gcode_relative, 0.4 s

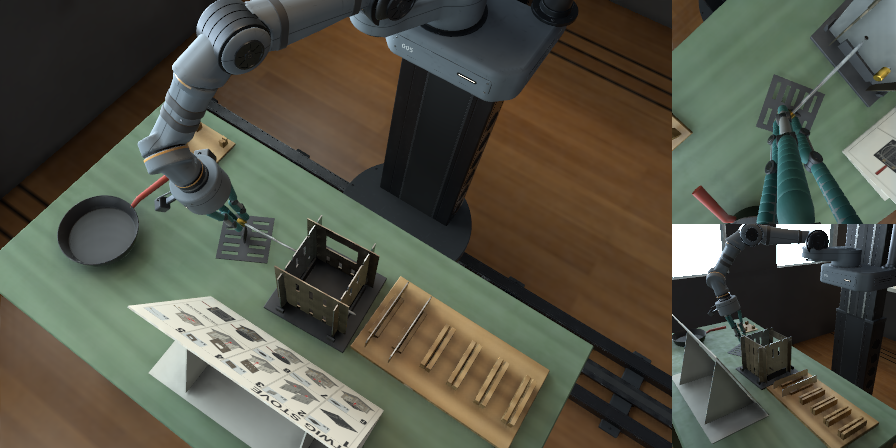R 540 -170 820, -25 19 -95, -4 98 21, 16. Base. Camera 970 341 1960, -42 -26 -87, -57 82 3

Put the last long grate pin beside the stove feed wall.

G91 G1 X-2.4 Y7.1 Z0.0 A0.0 B0.0 C0.0 S0.4
